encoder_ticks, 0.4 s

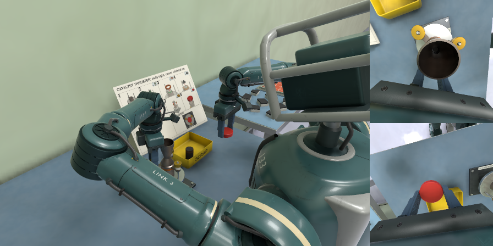R joints 114 59 -103 119 -75 92 -122, 386 -240 156, 0 0 -100, 0 100 0, 54. L joints 112 16 -109 86 -68 79 -55, 483 39 136, 1 0 -100, -87 49 -1, 28. Torso joints 357. Base. Camera -29 497 672, 55 -67 -50, -77 -64 0
3350,2723,881,3401,1191,3090,665,54,3326,2232,805,3025,1274,2951,1421,28,357,0,0,2048

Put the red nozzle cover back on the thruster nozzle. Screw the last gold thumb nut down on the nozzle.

3349,2721,880,3398,1191,3089,663,45,3310,2219,808,2975,1275,2966,1385,27,357,0,0,2048
